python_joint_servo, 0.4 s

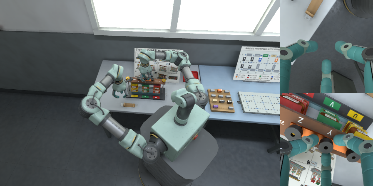R joints 91 40 -73 102 -138 137 156, 491 -208 202, 0 -1 -100, 82 57 0, 29, tips 0 -23 147, 19 11 146, -20 11 146. L joints 121 18 -107 96 -92 98 -123, 472 51 250, 0 0 -100, -96 -27 0, 33, tips 0 25 147, 21 -12 147, -21 -12 146. Torso joints 317. Base. Camera -120 389 1175, 45 -39 -81, -69 -72 -3
right.servo_j([1.595, 0.693, -1.274, 1.782, -2.400, 2.396, 2.730])
right.gripper.move(0.029)
right.move_thumb(0.000, -0.023, 0.147)
right.move_index(0.019, 0.011, 0.146)
right.move_middle(-0.020, 0.011, 0.146)
left.servo_j([2.110, 0.319, -1.872, 1.674, -1.597, 1.706, -2.145])
left.gripper.move(0.033)
left.move_thumb(0.000, 0.025, 0.147)
left.move_index(0.021, -0.012, 0.147)
left.move_middle(-0.021, -0.012, 0.146)
torso.move(0.317)
base.move(0.000, 0.000, 0.000)

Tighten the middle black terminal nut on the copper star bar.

right.servo_j([1.692, 0.714, -1.418, 1.790, -2.227, 2.218, 1.914])
right.gripper.move(0.031)
right.move_index(0.020, 0.011, 0.146)
left.move_thumb(0.000, 0.025, 0.146)
left.move_index(0.020, -0.013, 0.147)
left.move_middle(-0.022, -0.012, 0.146)
